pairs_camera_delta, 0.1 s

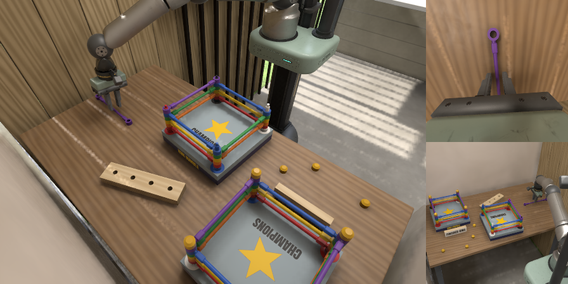R -368 -138 965, -6 73 68, -69 46 -55, 24. Base. Camera 654, -2 -67 -74

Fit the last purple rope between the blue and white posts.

position x=-1 y=+11 z=+11 | base forward=+0 left=+0 turn_left=+0.0
